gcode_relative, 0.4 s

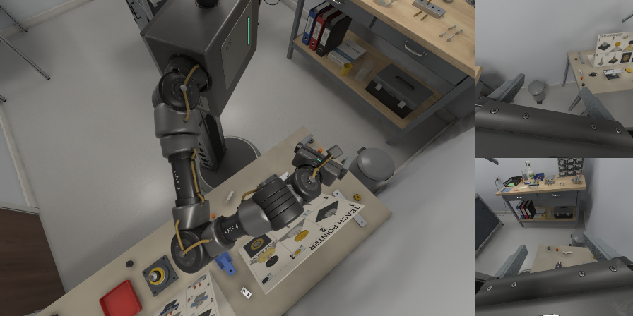R 491 -186 1262, 25 85 -46, 97 -25 6, 110. L 422 446 1351, 67 -52 -53, -70 -69 -20, 110. Base. Camera 383 -526 1837, -19 34 -92, 92 40 -4

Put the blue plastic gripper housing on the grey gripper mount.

M100 (base) 0.0 0.0 -12.7
